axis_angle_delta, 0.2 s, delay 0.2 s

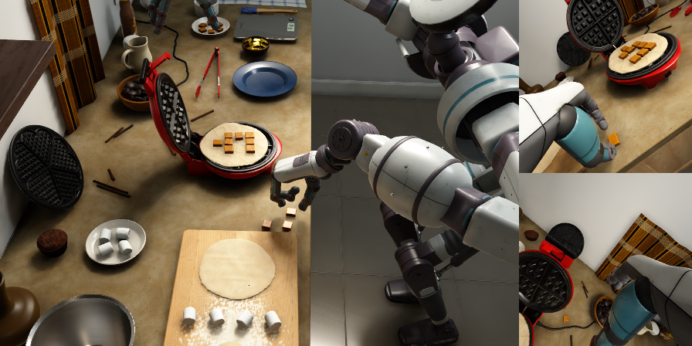R 798 -95 313, 0 0 -100, 100 0 0, 119, tips 21 -14 152, 30 130 154, 6 130 155. L 571 276 43, 2 0 -100, -97 25 -2, 15, tips 21 -33 154, 23 -83 154, 9 -54 93. Camera 727 1212 999, -6 -74 -67, -100 9 0

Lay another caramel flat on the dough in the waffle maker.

right position: 0.0 0.0 0.0
left position: -0.1 -0.2 -2.1; rotation: -0.01 0.02 -1.00 1.9; gripper: 1.2; thumb: 0.0 -0.4 0.0; index: 0.0 0.2 0.0; middle: 0.0 0.0 0.0
